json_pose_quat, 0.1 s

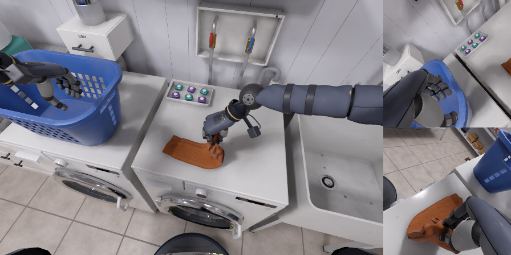R 474 -85 199, 1 -9 -100, -8 99 -9, 1, tips 14 37 125, 20 53 126, 4 53 126, -13 48 122, -28 49 109. L 479 331 407, 0 0 -100, -94 34 0, 32, tips 15 -23 124, 21 -70 125, 4 -70 125, -12 -71 122, -27 -73 109. Base. Head 0 54. Camera 124 0 767, 59 0 -81, 0 -100 0
{"right": {"position": [0.474, -0.085, 0.199], "rotation": [0.001, -0.042, 0.998, -0.044], "gripper": 0.001, "thumb": [0.014, 0.037, 0.125], "index": [0.020, 0.053, 0.126], "middle": [0.004, 0.053, 0.126], "ring": [-0.013, 0.048, 0.122], "little": [-0.028, 0.049, 0.109]}, "left": {"position": [0.479, 0.331, 0.407], "rotation": [0.001, 0.576, -0.817, 0.001], "gripper": 0.032, "thumb": [0.015, -0.023, 0.124], "index": [0.021, -0.070, 0.125], "middle": [0.004, -0.070, 0.125], "ring": [-0.012, -0.071, 0.122], "little": [-0.027, -0.073, 0.109]}, "base": [0.000, 0.000, 0.000], "head": [-0.001, 0.941]}

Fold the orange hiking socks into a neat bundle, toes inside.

{"right": {"position": [0.474, -0.060, 0.204], "rotation": [-0.004, 0.032, 0.996, -0.079], "gripper": 0.000, "thumb": [0.019, 0.071, 0.108], "index": [0.019, 0.033, 0.117], "middle": [0.005, 0.041, 0.120], "ring": [-0.013, 0.047, 0.122], "little": [-0.028, 0.050, 0.109]}, "left": {"middle": [0.004, -0.071, 0.125]}}
